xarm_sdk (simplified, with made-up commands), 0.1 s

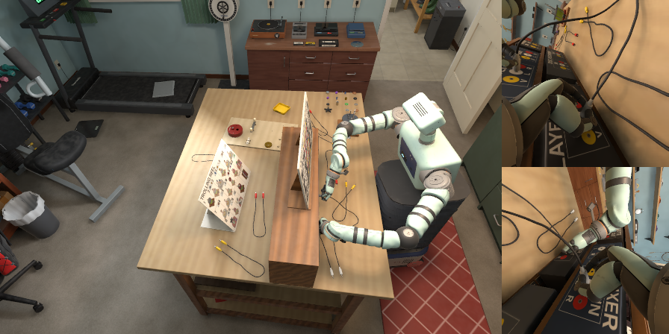R 612 144 164, 47 -8 -88, 17 98 1, 0, tips 17 32 91, 15 52 91, 5 38 53. L 640 263 42, 35 -7 -93, 20 98 0, 1, tips 16 -29 90, 15 -48 91, 5 -38 52. Base. Camera 941 991 1413, 1 -65 -76, -100 6 -6
right.set_servo_cartesian([612.2, 143.7, 163.6, 179.6, 28.8, 169.8])
right.set_gripper_position(1)
right.move_thumb(16.6, 32.2, 90.5)
right.move_index(15.4, 52.2, 90.8)
right.move_middle(5.1, 37.6, 53.2)
left.set_servo_cartesian([639.8, 262.9, 41.8, 179.9, 21.1, 168.5])
left.set_gripper_position(9)
left.move_thumb(15.7, -29.4, 90.0)
left.move_index(15.4, -48.1, 91.4)
left.move_middle(5.3, -37.6, 52.5)
base.move(0.0, 0.0, 0.0)

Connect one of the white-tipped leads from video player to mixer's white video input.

right.set_servo_cartesian([621.5, 140.1, 160.6, 179.7, 28.6, 169.6])
right.set_gripper_position(0)
right.move_thumb(17.7, 51.8, 77.2)
right.move_index(18.9, 34.1, 79.1)
right.move_middle(5.1, 37.7, 53.0)
left.set_servo_cartesian([645.9, 257.5, 42.5, 180.0, 21.2, 168.0])
left.set_gripper_position(0)
left.move_thumb(17.3, -48.8, 78.4)
left.move_index(20.2, -29.9, 77.5)
left.move_middle(5.3, -37.6, 52.3)
